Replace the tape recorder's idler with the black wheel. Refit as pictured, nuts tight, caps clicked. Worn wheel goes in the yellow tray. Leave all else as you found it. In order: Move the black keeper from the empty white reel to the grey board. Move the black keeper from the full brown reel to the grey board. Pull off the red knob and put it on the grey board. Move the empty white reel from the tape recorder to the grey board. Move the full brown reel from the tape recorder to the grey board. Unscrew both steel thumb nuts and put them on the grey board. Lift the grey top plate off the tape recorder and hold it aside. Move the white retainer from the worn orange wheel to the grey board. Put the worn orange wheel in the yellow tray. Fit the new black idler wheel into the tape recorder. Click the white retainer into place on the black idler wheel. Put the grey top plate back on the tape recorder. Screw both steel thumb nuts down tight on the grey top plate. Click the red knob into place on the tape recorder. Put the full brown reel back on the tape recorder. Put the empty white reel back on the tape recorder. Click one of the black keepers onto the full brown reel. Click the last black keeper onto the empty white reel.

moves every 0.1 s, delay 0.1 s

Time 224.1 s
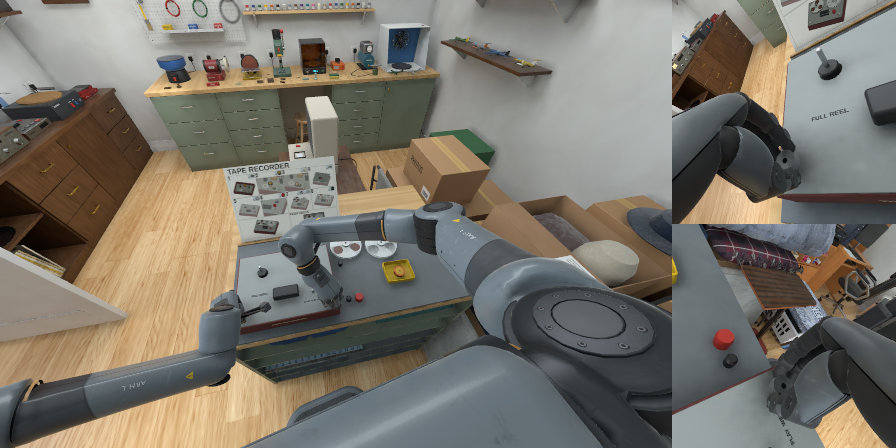C548 R492668323500600500573500431016t517529623i525561625m506561624r486543556e546583326 L427668309500600500562500421017t517471624i525437625m506438625r487444621e378580239 E481549

Re489475510
Re487475509
Re484473508
Re484474506
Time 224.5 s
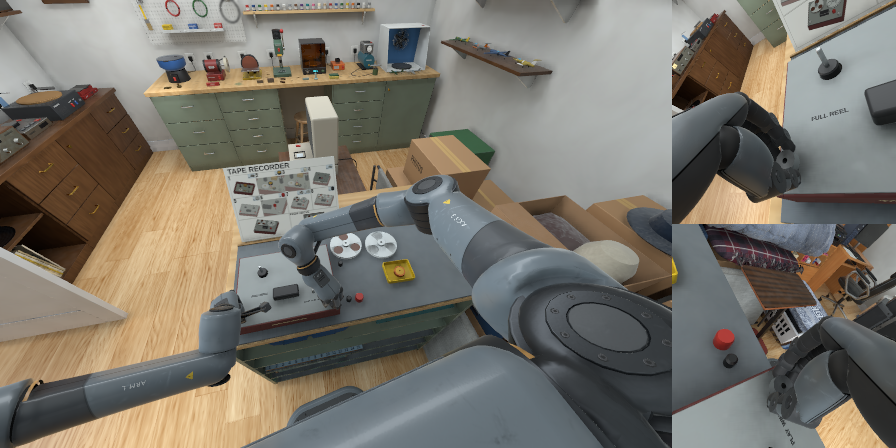C548 R492668323500600500573500431016t517529623i525561625m506561624r486543556e540571330 L427668309500600500562500421017t517471624i525437625m506438625r487444621e378580239 E481549

Re483476504
Re483477502
R501499500e484480501 L500500500500501500500
R501500500500501500500e491488500 L500501499
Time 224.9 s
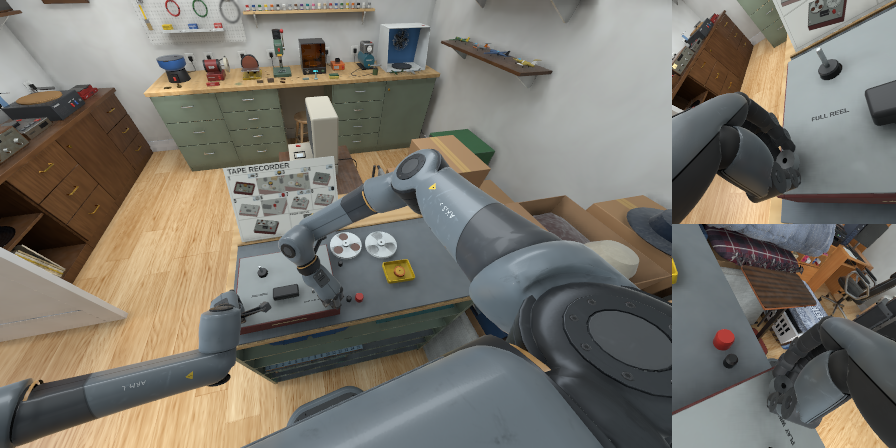C548 R492669323500600500573500431016t517529623i525561625m506561624r486543556e533562331 L427668309500600500561500421017t517471624i525437625m506438625r487444621e379581239 E481549

R501501500 L500501499500501500500
R501501500500501500500 L500501500
R501501500500507500500 L500501500500508501500
R501501500500526500500 L500501501500527500500e491482493
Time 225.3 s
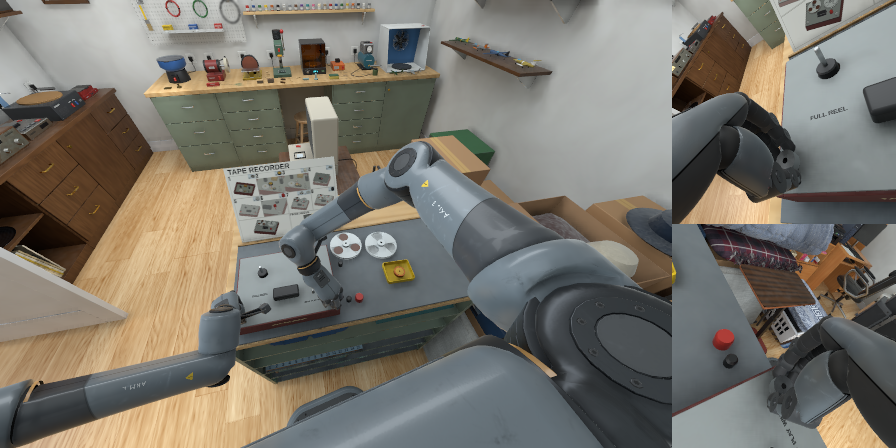C548 R492669323500600500571500429016t517529623i525561624m506561624r486543556e533562331 L427669309500600500559500419017t517471624i525437625m506439625r487444621e378580238 E481549

R501501499500544500500 L500501501500544500500t501484496i499512497m500505498
R501501499500552501500 L500501501500551500500t501481495i499512496m500505498
R500501499500554501500 L500501501499554500500t502479494i499513496e492471496
R500501500500554501500 L501501501499555500500t502478493
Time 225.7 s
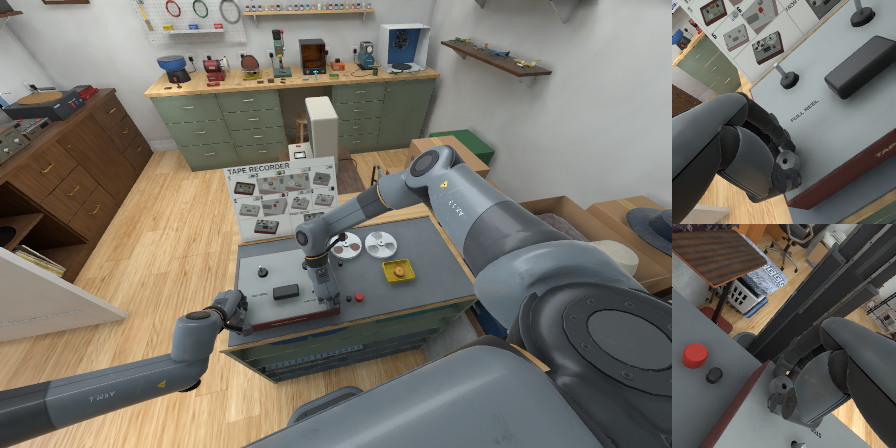C548 R492669323500600501513500401016t516529623i525561624m506561624r486543556e549564332 L427669310499600500498500400017t516472624i525438625m506440624r487444621e374568235 E481549

R500501500500554501500 L501501501500554499500m500505498
R500501500500554501500e545497491 L501501501500554499500
R500501501500554501500 L501501502499554499500
R500501501500554501500 L501501502499555499500e514491539
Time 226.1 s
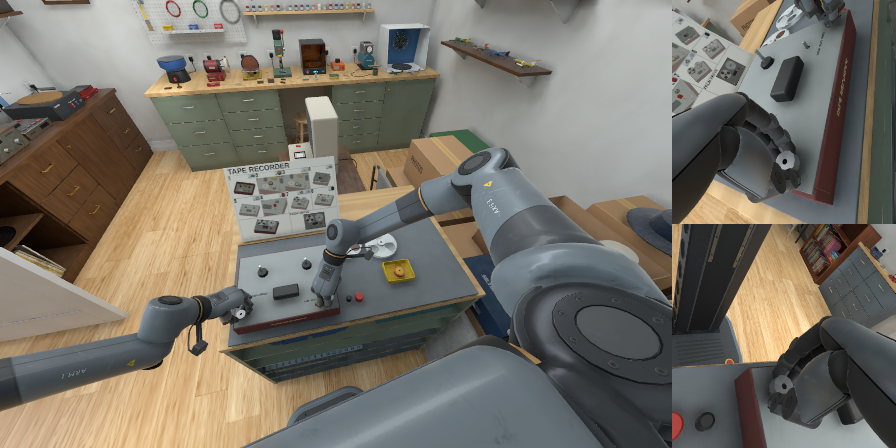C548 R492669323501600500436501423016t516529623i525561624m506561624r486543556e569562329 L428669310499600501425500433016t516472624i525439625m506440624r487444621e375558246 E481549

R500501502500554501500 L502501501499555500500
R500501502500554501500 L502501501499554500500
R500501502500554501500 L502501501499554500500
R500501503500554501500 L503501501499554500500
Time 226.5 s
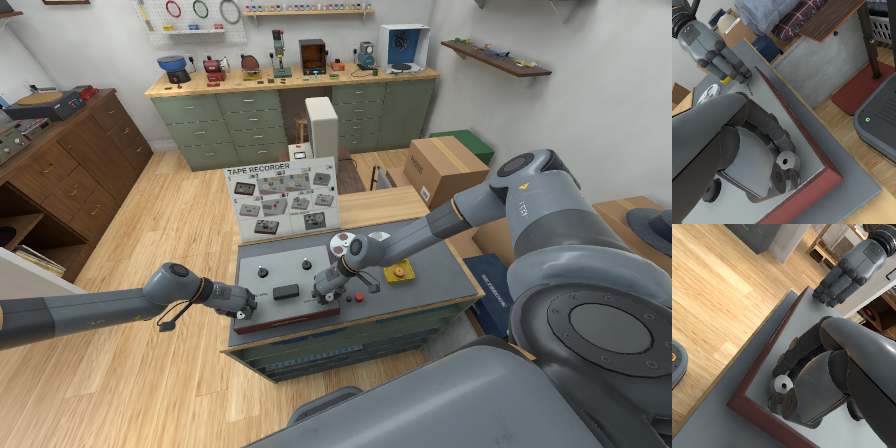C548 R492669323500600499400500494016t516529623i525561624m506562624r486543556e579560325 L428670310500600501400500509016t516472624i525438625m506440624r487444621e383559262 E481549

R501501503501555500500 L503501501499554501500
R502501503501555500500 L503501500500555501500
R503501503501554500500 L503501500499555500500
R503501503501554499500e485532500 L503501500499555500500e530503525
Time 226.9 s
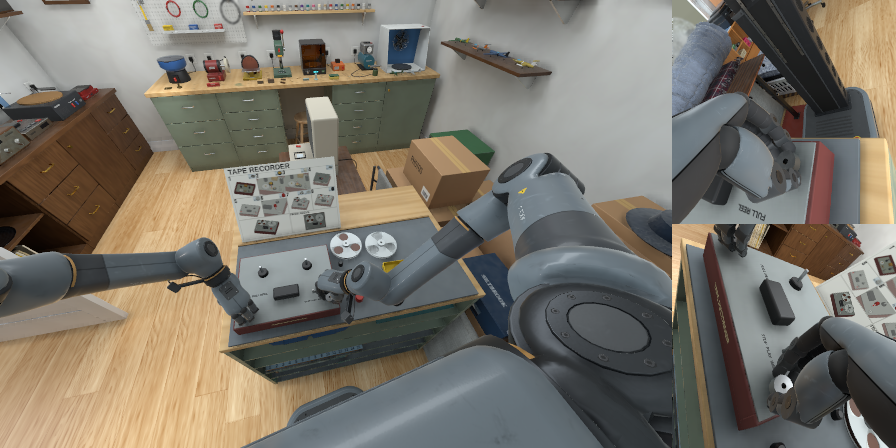C548 R492669323499600499428500569016t517529623i525561624m506561624r486543556e578568324 L429670309501600501439499579016t516472624i525438625m506440624r487444621e396560277 E481549

R503501503501554499500 L503501499499554501500
R503501502501554499500e476537498 L503501499499554501500
R504500501501547499500 L503500499499548500500e518496512
R504498501501527499500 L503498499500528500500
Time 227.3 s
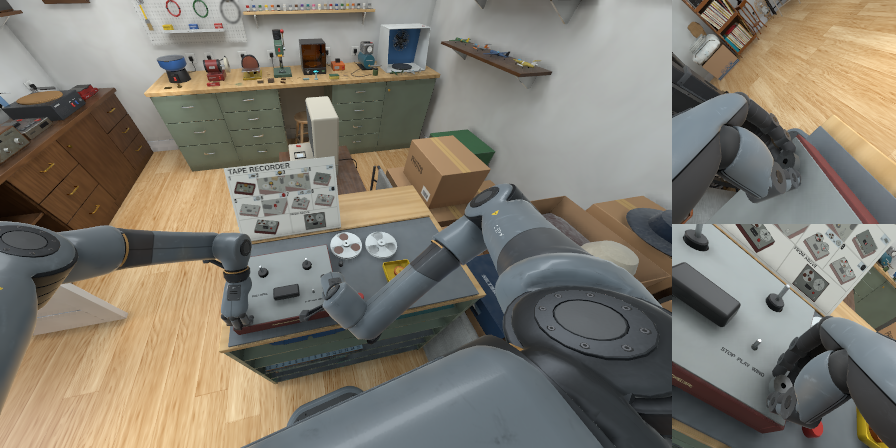C548 R492669323499600499500501600016t518529623i525561624m506561624r486543556e568582323 L429669309501600500515499599016t516472624i525438625m506440624r487444621e406558284 E481549

R503496501 L503496499
Rt499520494i499489497
hold
hold
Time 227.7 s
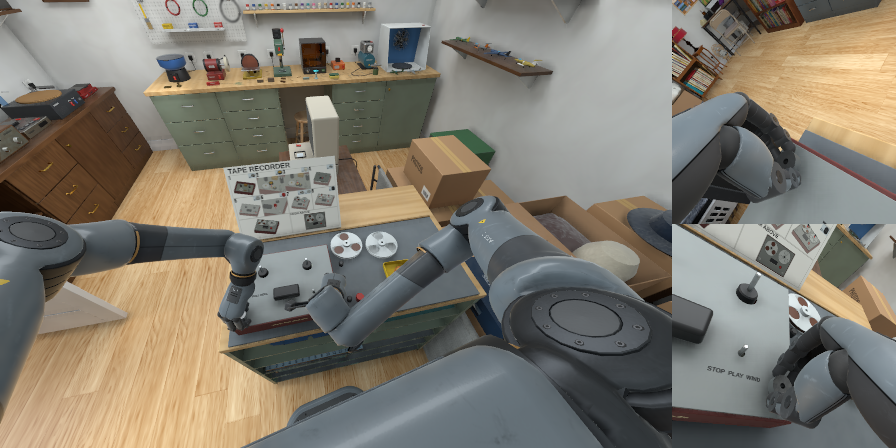C548 R492669323500600500515500599016t518529623i525562625m506561624r486543556e568583322 L429669308501600500530499595016t516472624i525438625m506440624r487444621e407558284 E481549

hold
Rt500513496i500493497m500495498 Lt502486497i499509497m500503499
R503498500500499501500t500503499i500498499m500499499 L503498500500499500500t500497499i500502499m500501499
R503498499500498501500t500499500i500501500m500501500 L503499500t500501500i500499500m500499500r500499500
R502499499500494500500t500499500i500501500m500502500 L502499501500495500500t500502500i500499500m500499500r500498500
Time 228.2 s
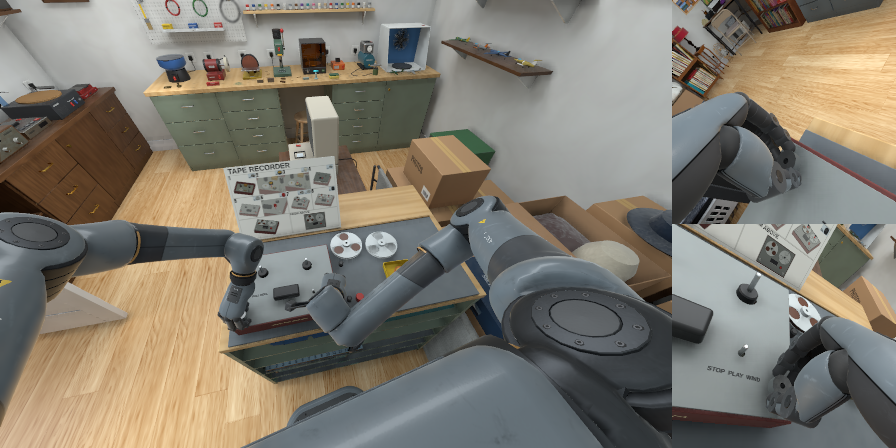C548 R492669323500600500514501599019t518528623i525563625m506562624r486543556e568583322 L429669309501600500529500596019t516473624i525436625m506438625r487444621e407558284 E481549

R501500499500476500500t500498500i500501500m500502500e511482504 L502500501500476500500t500502500i500499500m500498500r500497500
R500500499500456501500t500498500i500501500m500503500 L500502501500457500500t500503500i500499500m500498500r500497500
R499500499500446501500t499493500i501508499m500508500r500499502e525462503 L499502501500448500500t500506500i501494499m500492500r499491500
R499500499500444501500t499493500i501510499m500508500r500499505 L499501500501445500500t500506500i501491499m500491500r499486500
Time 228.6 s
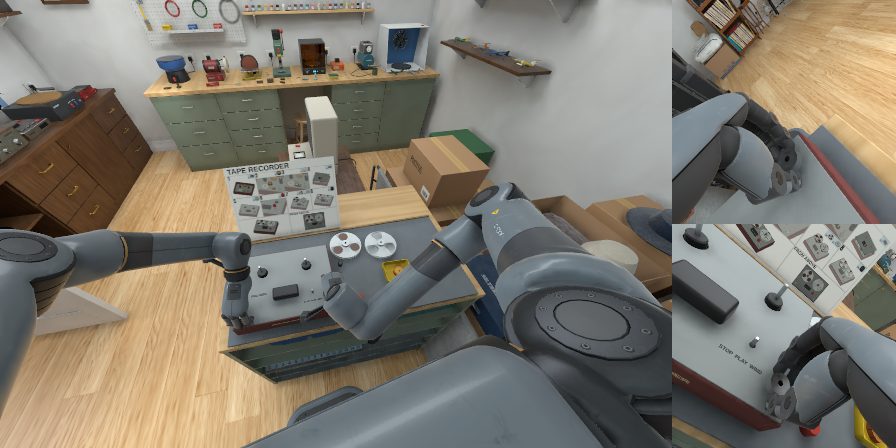C548 R492669323500600500460500592025t518525623i525567625m506566624r486543556e574572324 L429669309500600500474500596025t516476624i525432625m506435625r486440621e399563278 E481549

R499499500499443501500t499496500i501508499m500507500r500499505e518464500 L498500499501444500500t500504500m500492500r499488500
R499498499499442500500i500502500r500499505 L498500498500443500500i500497500r499492500
R500498499500442500500r500499505 L499500498500443499500i500501500
R500499499499442501500r500499505 L499500499501444499500
